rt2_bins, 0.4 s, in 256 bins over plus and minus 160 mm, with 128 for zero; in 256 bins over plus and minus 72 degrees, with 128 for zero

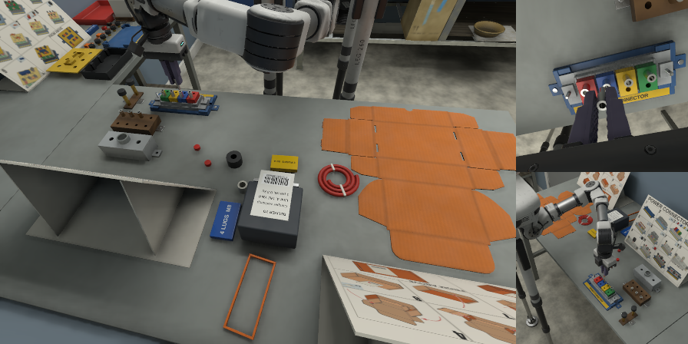R 406 -389 114, 0 -1 -100, -3 -100 1, 11. Base. Camera 996 -6 524, -57 -16 -81, -18 98 -7

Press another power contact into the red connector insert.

0 111 144 117 128 128 128 255 128 128 128
